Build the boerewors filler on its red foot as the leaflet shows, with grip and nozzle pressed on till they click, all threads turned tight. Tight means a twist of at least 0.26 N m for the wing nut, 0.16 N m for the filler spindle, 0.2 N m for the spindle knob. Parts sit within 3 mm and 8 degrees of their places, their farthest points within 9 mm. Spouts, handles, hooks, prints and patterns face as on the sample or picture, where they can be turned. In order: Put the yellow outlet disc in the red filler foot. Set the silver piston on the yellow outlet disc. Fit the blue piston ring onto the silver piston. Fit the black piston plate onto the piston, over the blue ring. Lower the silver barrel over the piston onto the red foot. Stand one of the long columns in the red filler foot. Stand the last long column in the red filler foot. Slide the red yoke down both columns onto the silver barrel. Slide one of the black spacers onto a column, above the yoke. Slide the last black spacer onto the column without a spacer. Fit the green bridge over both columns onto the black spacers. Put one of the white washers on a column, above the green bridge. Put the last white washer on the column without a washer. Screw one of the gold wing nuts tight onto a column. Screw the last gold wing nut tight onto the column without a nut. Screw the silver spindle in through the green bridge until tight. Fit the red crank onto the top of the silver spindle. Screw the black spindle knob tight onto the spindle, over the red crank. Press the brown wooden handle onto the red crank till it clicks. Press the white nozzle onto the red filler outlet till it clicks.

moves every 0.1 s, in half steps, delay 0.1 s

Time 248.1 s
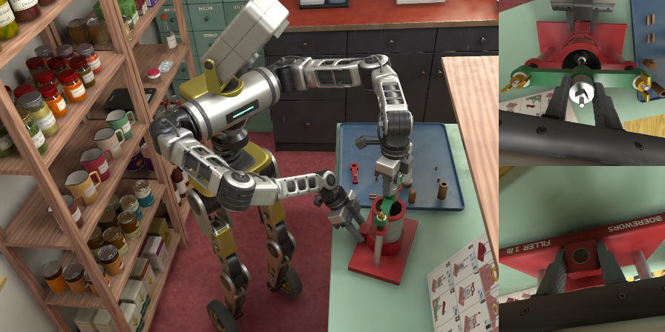C541 R554784487552582475544500590039e468710467 L567733480500600500569500573029e569686552

L500500500500612500500
L500500500500586500500
L500500500500540500500
L500500500500510500500
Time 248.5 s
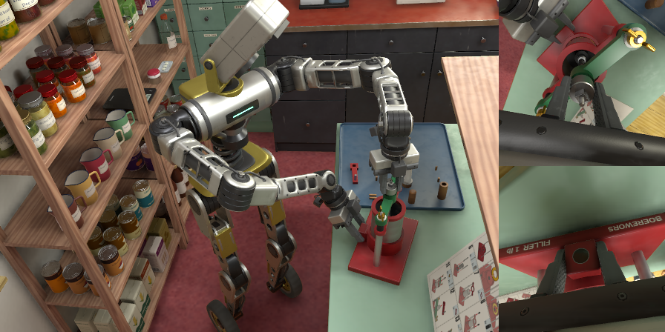C541 R554784487552582475544500590039e468710467 L567733480500600500599500512029e569688552

hold
hold
L500500500500500500511
hold
hold
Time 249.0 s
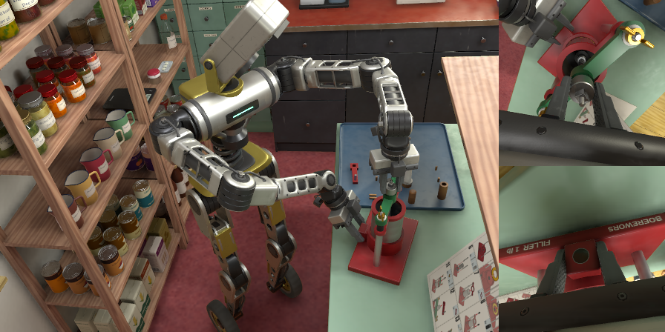C541 R554784487552582475544500590039e468710467 L567733480500600500599500510035e569688552

hold
L500500500500474500500
L500500500500428500500e498490501
L500500500500398500500
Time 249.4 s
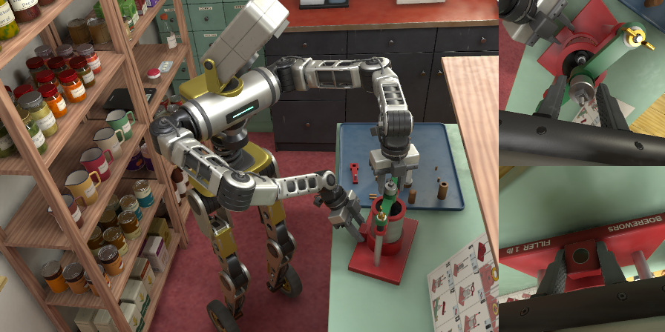C541 R554784487552582475544500590039e468710467 L567733480500600500598500518040e569688552

L499500498500388500500
L499500498498386501500
L500500500500388500500
L501500502500388500500
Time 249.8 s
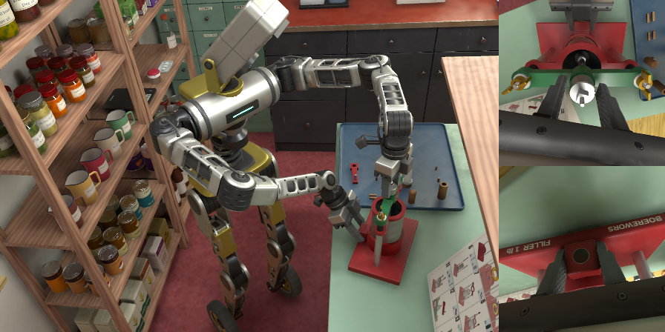C541 R554784487552582475544500590039e468710467 L567733480500600500554500584040e569686552

L500500500500386500500e497484503
L500500500500386500500
L500498500500388500500
L500500500500388500500
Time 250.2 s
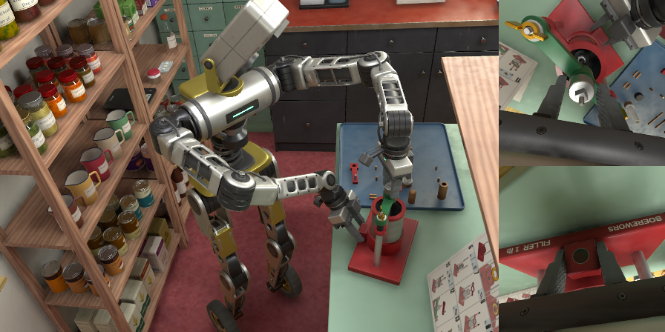C541 R554784487552582475544500590039e468710467 L567733480500600500472500596040e568684552

L502500499500386500500
L500500500500386500500
L500500500500388500500
L500500500499388498500
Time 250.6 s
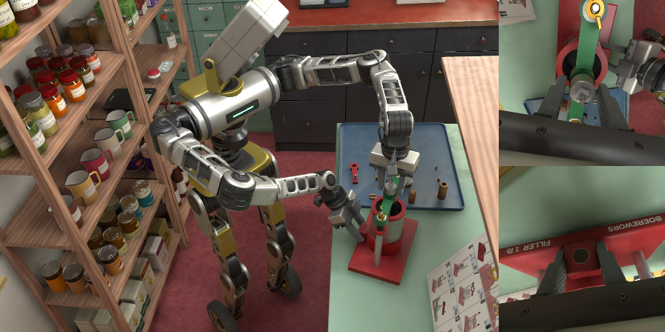C541 R554784487552582475544500590039e468710467 L567733480500600500409500541040e568682552

L500500500499386498500
L500500500500404500500e495486504
L500500500500438500500
L500500500500468500479
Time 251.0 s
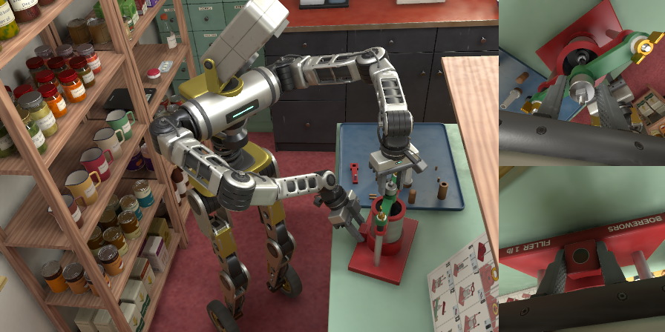C541 R554784487552582475544500590039e468710467 L567733480500600500407500463040e567680552

L500500500500488500500
hold
L500498500500500500500
L500500500500526500500
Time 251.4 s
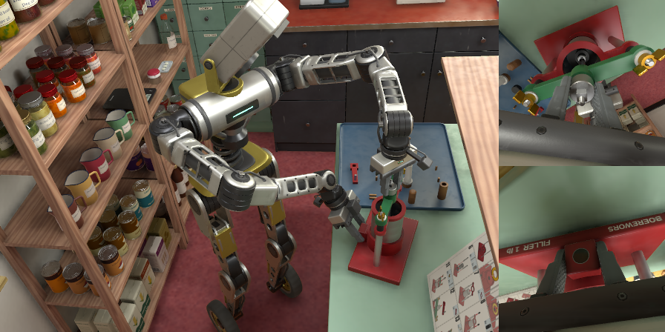C541 R554784487552582475544500590039e468710467 L567733480500600500414500450029e567680552

L500500500500570500500
L500500500500600500500
L500500500500610500500
L500500500500610500500
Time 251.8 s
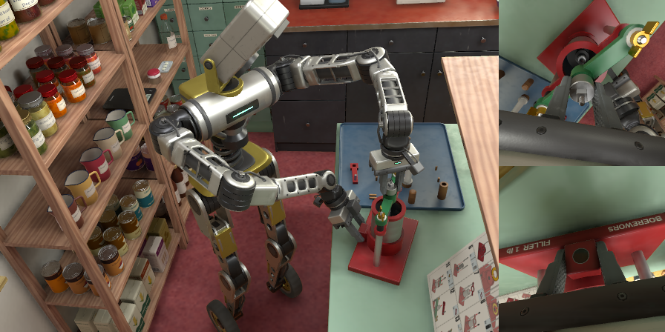C541 R554784487552582475544500590039e468710467 L567733480500600500400500492029e568681553

L500500500500610500500
L500500500500612500500
L500500500500612500500
L500500500500610500500e500502500
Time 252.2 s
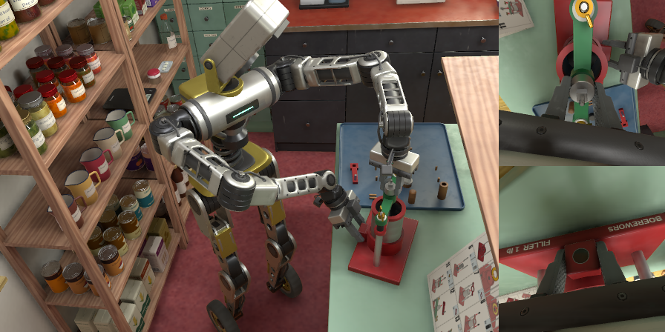C541 R554784487552582475544500590039e468710467 L567734480500600500428500570029e568684552

L498500501500610500500
L498500501500612500500
L498500501500612500500
L498500501500612500500
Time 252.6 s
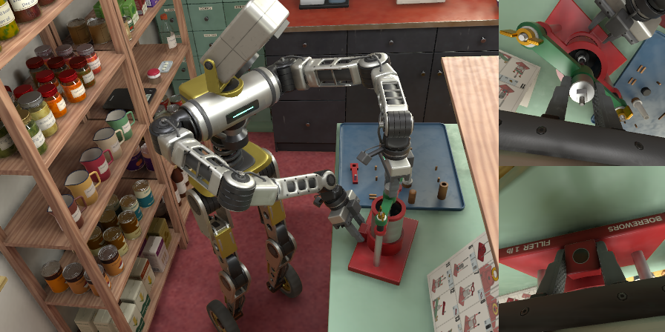C541 R554784487552582475544500590039e468710467 L567734480500600500504500600029e569685552

L498500501500612500500
L498500501500586500500
L499500503500542500500
hold
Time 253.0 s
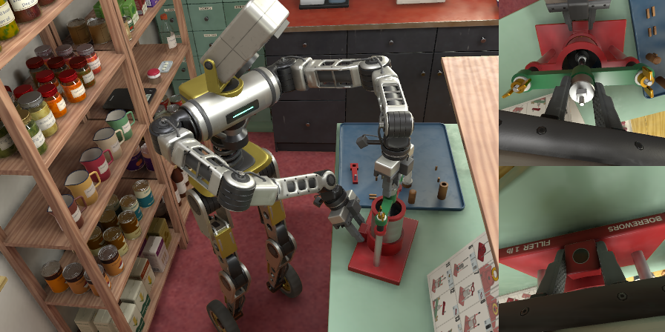C541 R554784487552582475544500590039e468710467 L568734480500600500570500572030e569687552

hold
L499500503500510500515
hold
hold
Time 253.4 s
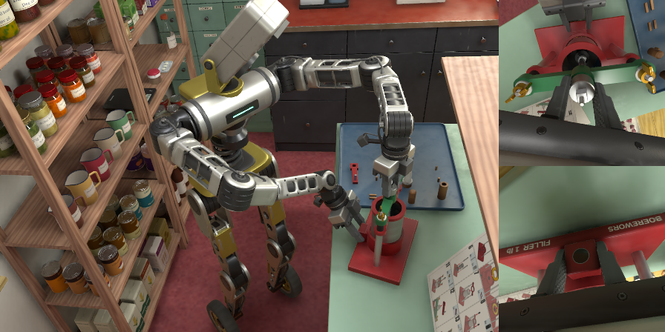C541 R554784487552582475544500590039e468710467 L567734480500600500573500569030e569687552

hold
L499500498
hold
hold
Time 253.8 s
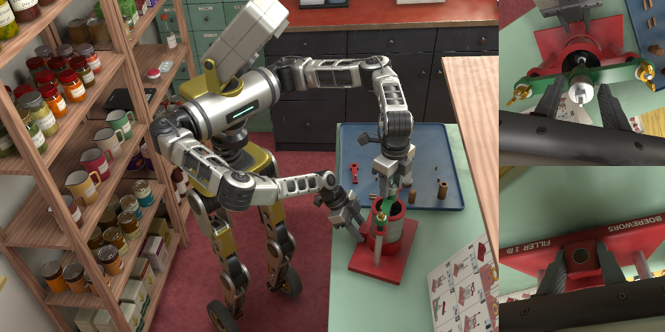C541 R554784487552582475544500590039e468710467 L567734480500600500576500565045e569687552

hold
L500480500
L499460503500498500500
L497442519500486500500
L497438540502470499500e508464534
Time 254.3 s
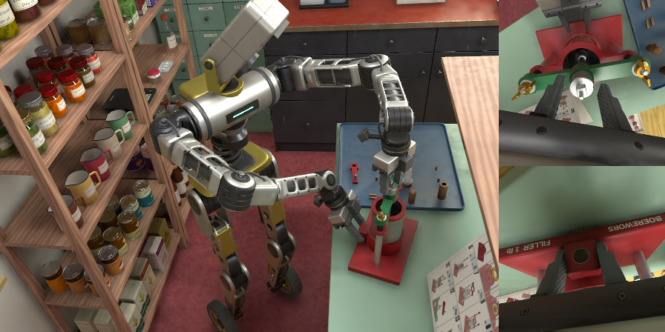C541 R554784487552582475544500590039e468710467 L567729480500600500575501566045e569685552

L496462562500454500500e521472556
L493500577500442500500
L493532583501438502500
L493552581501438502500
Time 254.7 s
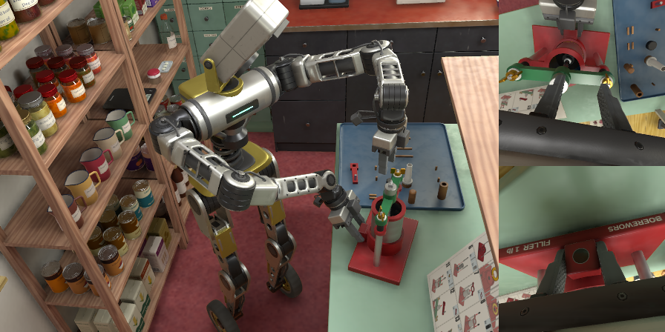C541 R554784487552582475544500590039e468710467 L566722493500600500550500586045e573680564

L493562581501438502500
L493566581501438502500
L493566581500438500500
L494566578502438499500e508524577
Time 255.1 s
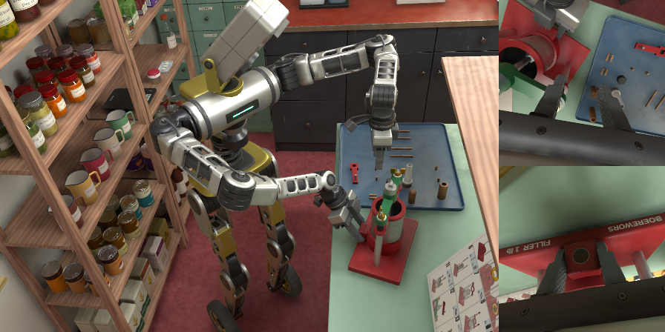C541 R554784487552582475544500590039e468710467 L564735511500600499505501600045e579686582

L492564579503438501500e503526575
L492564579501438502500e498528579
L492566579500438500500
L492564579500440500500
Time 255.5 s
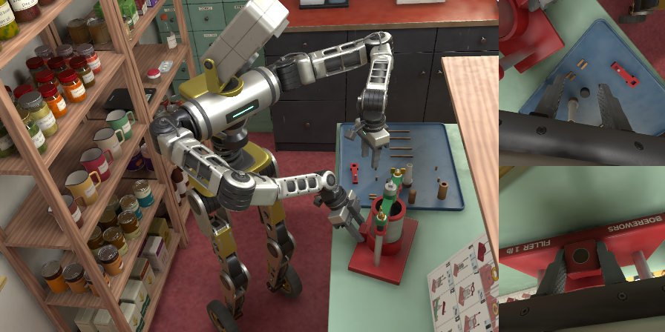C541 R554784487552582475544500590039e468710467 L563749529500600500459500591045e579692599

L494564580500440500500
L494566580501438502500
L492566579501438502500
L492564579502440499500
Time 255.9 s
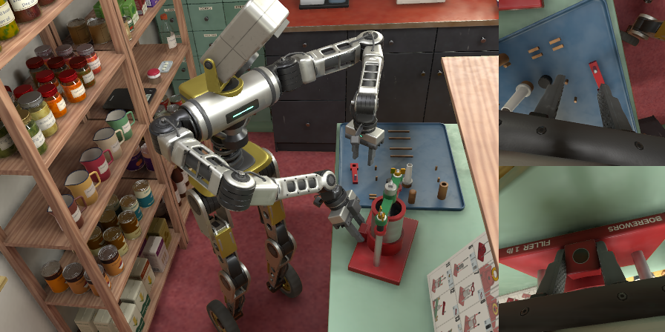C541 R554784487552582475544500590039e468710467 L561764547500600499422500563045e575700617

L493562577502442499500
L493556568500446500500
L496546554500460500500
L496536536500472500500
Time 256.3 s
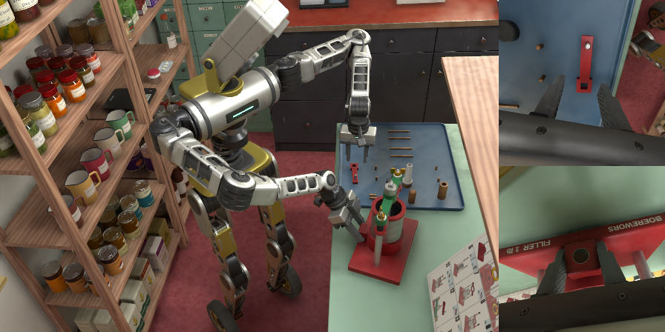C541 R554784487552582475544500590039e468710467 L560778563500600500403500523045e567705633

L499520518
L500506506
hold
hold
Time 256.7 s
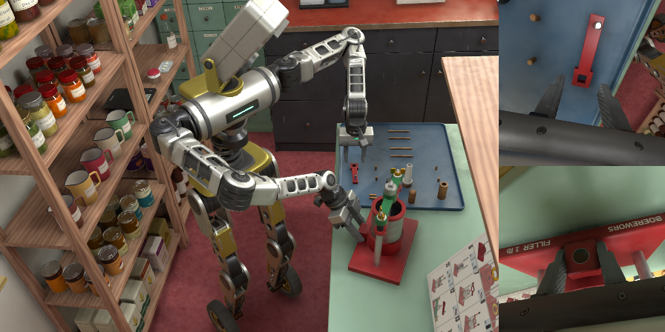C541 R554784487552582475544500590039e468710467 L559783568500600499401500511045e563705637

L499510498502498499500
L499520498
L499526498
L500528500
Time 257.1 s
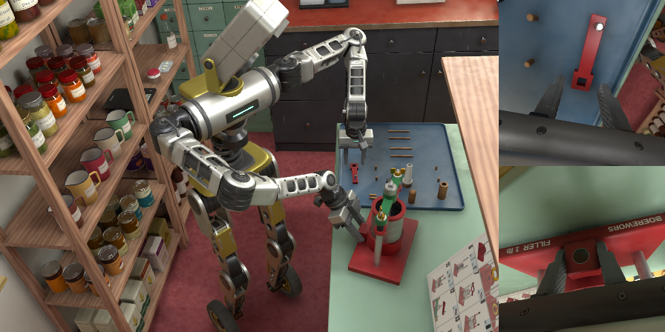C541 R554784487552582475544500590039e468710467 L559785568500600500401500510045e565705636

L500522500
L500516500
L500508500
hold
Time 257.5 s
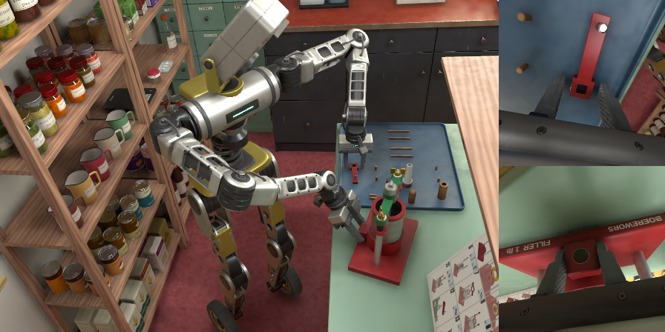C541 R554784487552582475544500590039e468710467 L559790568500600500401500510045e566705634

hold
L500500500500500500473
hold
hold
hold
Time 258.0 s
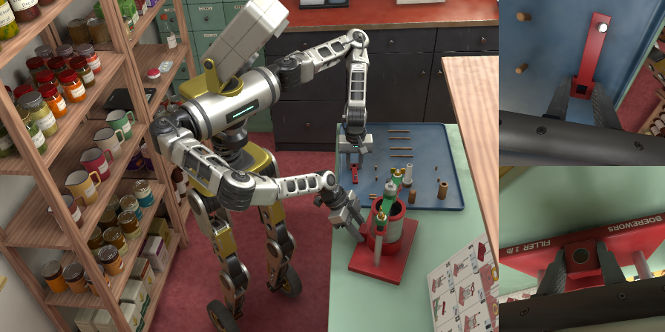C541 R554784487552582475544500590039e468710467 L559790568500600500401500510026e566705634

hold
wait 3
L501480491
L500460480501502502500
L504444457500506500500
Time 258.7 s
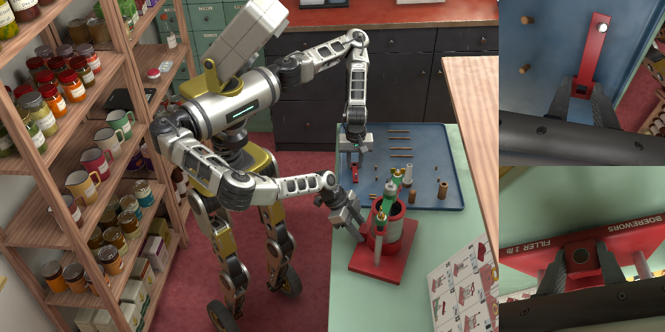C541 R554784487552582475544500590039e468710467 L559787567500600500401500510026e566705633

L505434435500508500500
L507428423500508500500
Re499500498 L508426421500508500500e537474428
L508426421500508500500
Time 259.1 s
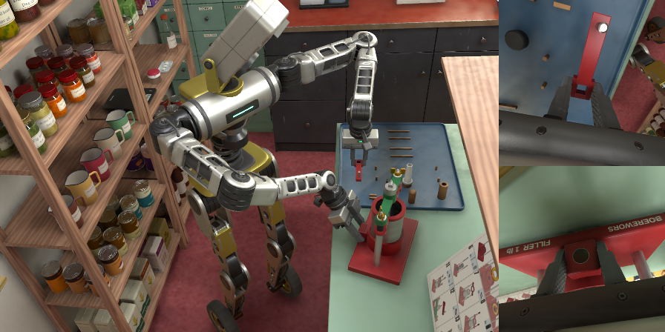C541 R554784487552582475544500590039e468710467 L560773553500600501401500516026e572704624

L510424420500510500500
L507426419498510501500
L507426419498508501500
L508426421500508500500
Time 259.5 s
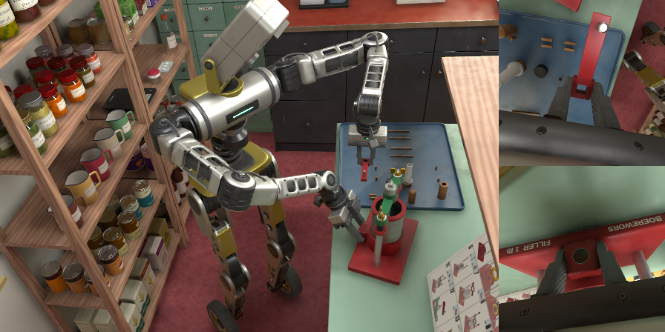C541 R554784487552582475544500590039e468710467 L562756535500600501403499523026e578696607

L508426421500510500500
L508426421497510499500
L508426421497508499500e491456426
L507424419499508498500
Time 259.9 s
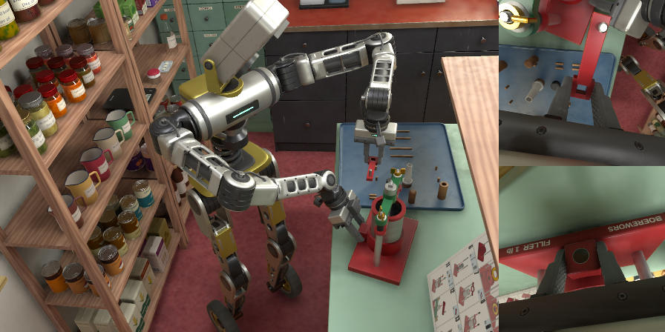C541 R554784487552582475544500590039e468710467 L564739517500600500405499530026e579689590

L507426419500510500500
L508428421500510500500
L509430418497510499500
L508446410497510499500
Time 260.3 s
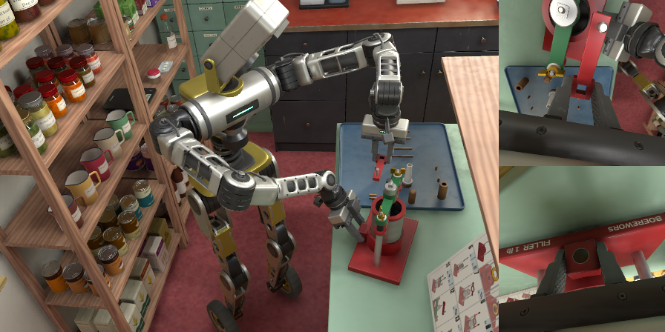C541 R554784487552582475544500590039e468710467 L566723499500600501407499537026e575680572

L509468407500510500500
L508490425500508500500
L506504452
L505506476497502499500
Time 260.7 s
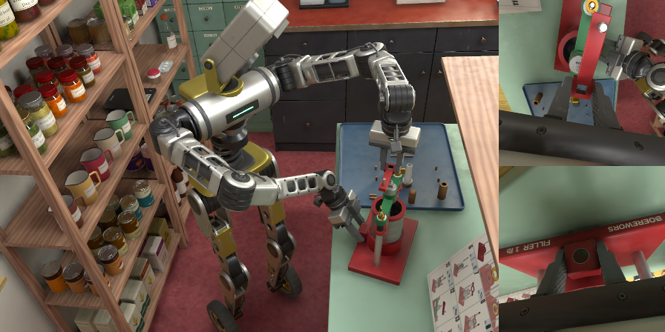C541 R554784487552582475544500590039e468710467 L567717482499600501410499543026e566677553

hold
hold
hold
L501512502500494500500
L500524500499490498500
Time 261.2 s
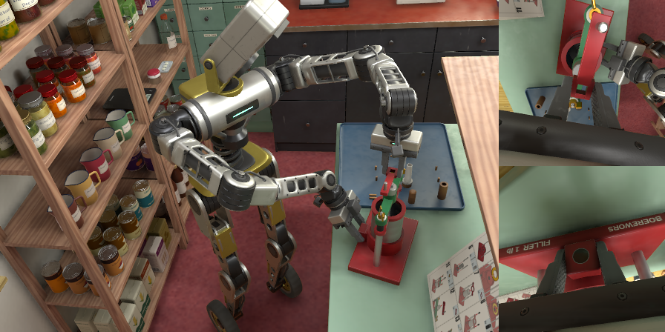C541 R554784487552582475544500590039e468710467 L567718480500600500410500544026e565678550

L502530499499492498500
L500528500500494500500
L501524502
L500518500
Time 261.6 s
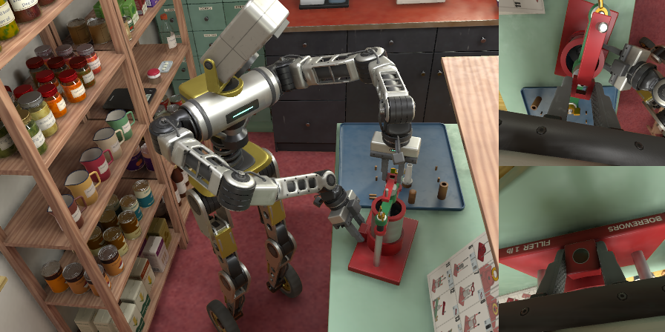C541 R554784487552582475544500590039e468710467 L567724480501600500408500538026e566680551

L500514500500502500500
L500514500500504500500
L500514500500506500500
L500510500500508500500
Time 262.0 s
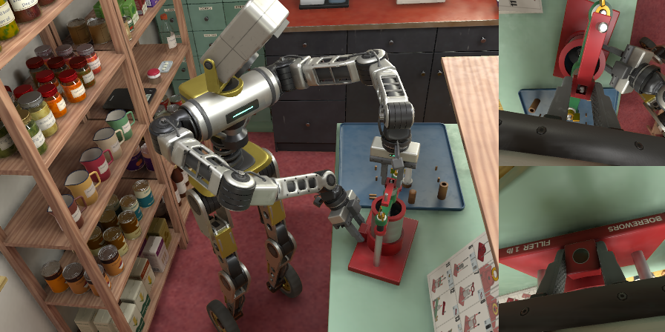C541 R554784487552582475544500590039e468710467 L567728480500600501408500539026e567682551

L500506500
L500502500
L500502500500502500500
hold
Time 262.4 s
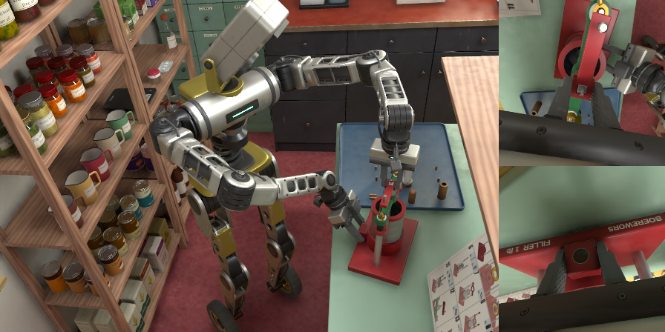C541 R554784487552582475544500590039e468710467 L567729480500600500409500542026e567682552

hold
L500504500500500500515
hold
hold
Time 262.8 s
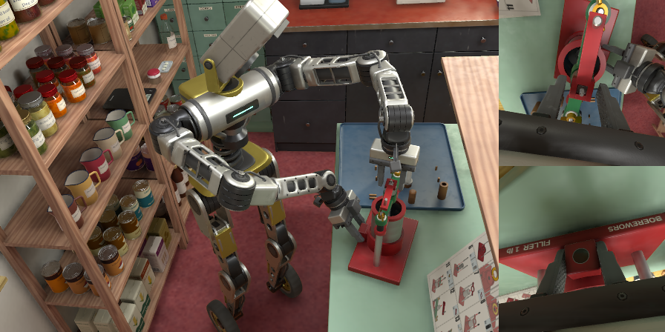C541 R554784487552582475544500590039e468710467 L567729480500600500410500543041e567683552

L500498500
hold
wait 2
L501480502
L503460507500506500500
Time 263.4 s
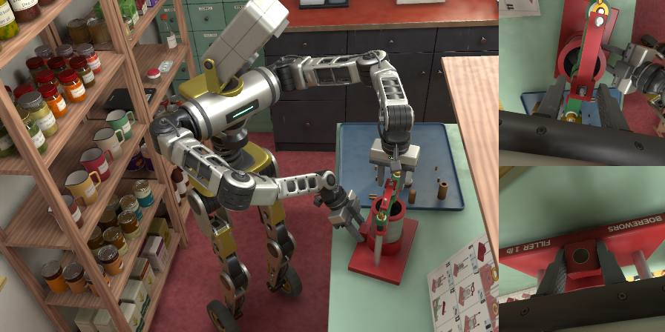C541 R554784487552582475544500590039e468710467 L567729480500600500410500543041e567683552

L510458535500526500500
L519472566500546500500
L525496585500558500500e539500583
L525520591500564500497e538512592
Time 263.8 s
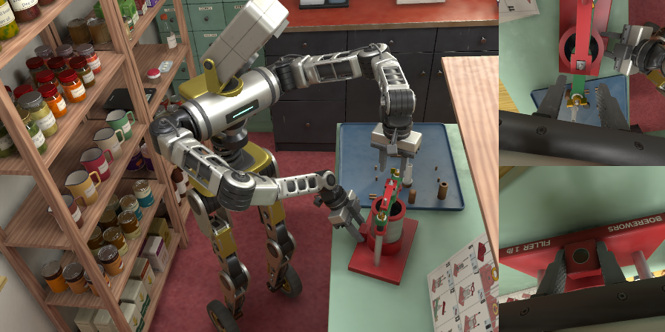C541 R554784487552582475544500590039e468710467 L570722488501600500419501559041e570680559

L525536591501564502500
L527546591503562501500
L524560583503560501500
L521570576501554502500
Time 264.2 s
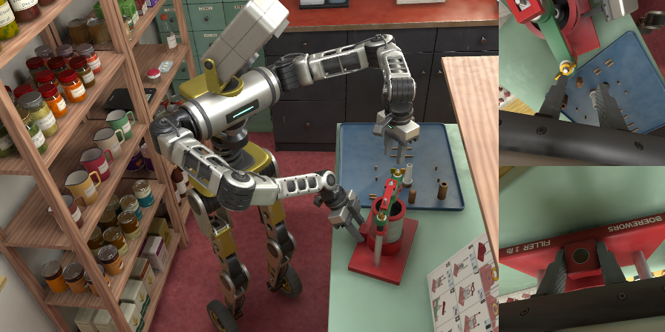C541 R554784487552582475544500590039e468710467 L575728508501600500456500590038e578685579

L519580566500548500500
L517586558500542500500
L515590557502540499500
L515590557500540500500
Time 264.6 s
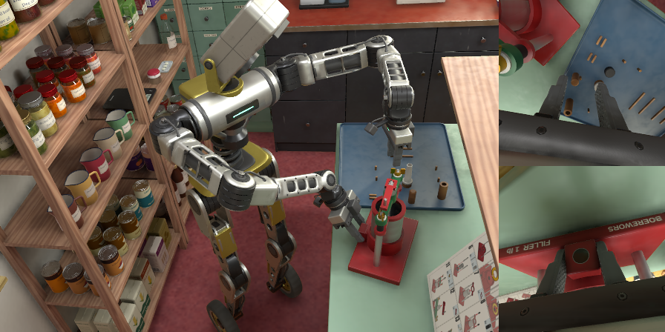C541 R554784487552582475544500590039e468710467 L580746523500600499492501600038e580694595

L516590554501540502500e493522551
L516588554500538500500
L515586552500538500500
L513584553500536500497
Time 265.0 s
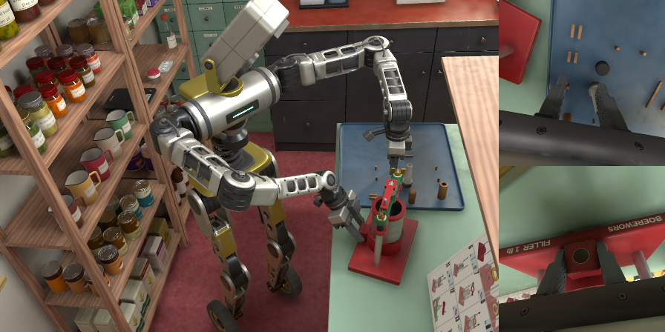C541 R554784487552582475544500590039e468710467 L583766535500600500523500597038e579700607

L511566541500528500500
L506544526500518500500
L505524511
hold
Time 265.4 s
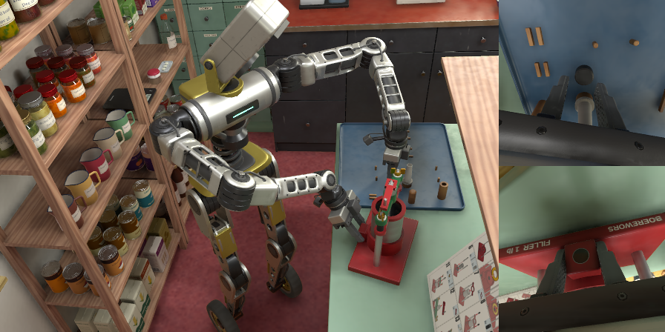C541 R554784487552582475544500590039e468710467 L585781544500600500543500590035e577704613

hold
hold
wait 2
L499510498500502500500
L497520499
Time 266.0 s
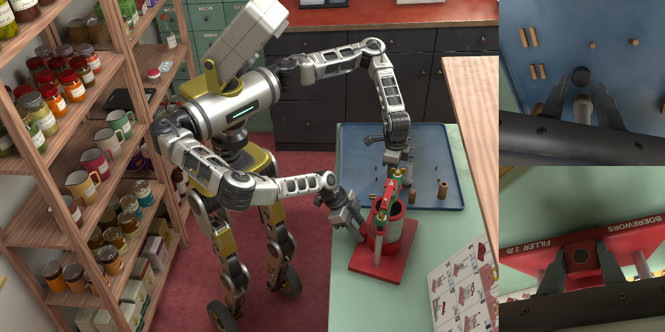C541 R554784487552582475544500590039e468710467 L586782545500600500543500590035e577705613

L498528501
L500528500499500498500
L500524500
L500516500
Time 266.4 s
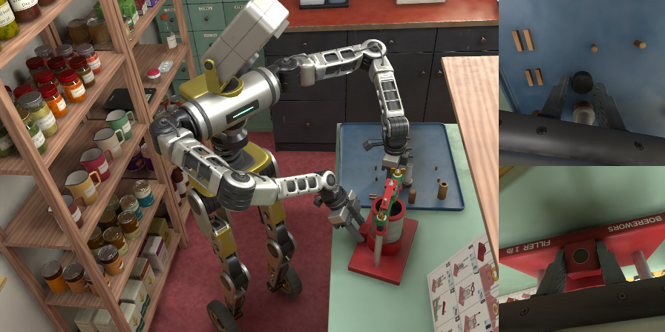C541 R554784487552582475544500590039e468710467 L586787545500600500544500590035e577706612

L500508500
hold
hold
L500500500500500500483
